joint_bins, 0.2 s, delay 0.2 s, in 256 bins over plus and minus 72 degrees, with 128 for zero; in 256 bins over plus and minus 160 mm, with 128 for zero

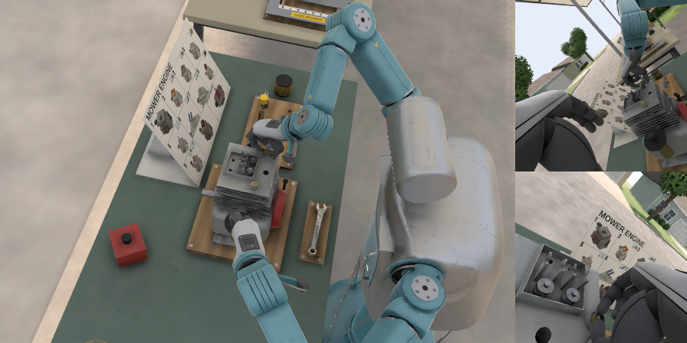R joints 148 28 -113 125 87 -89 120, 476 -137 1001, 4 -2 -100, 87 -50 4, 3, tips 17 33 106, 19 58 108, 6 44 72. L joints 106 65 -53 105 123 -73 -20, 479 211 1127, 13 -32 -94, -35 87 -34, 82, tips 15 2 125, 21 -96 126, 4 -96 125. Torso joints 186. Base. Camera 459 779 2169, 1 -59 -81, -99 -14 9

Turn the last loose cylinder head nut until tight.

128 128 128 128 129 127 130 0 128 129 127 128 128 128 128 128 127 128 128 128 128 128 128 128 219 128 128 128 128 128 128 128 128 128 128 128 128 128
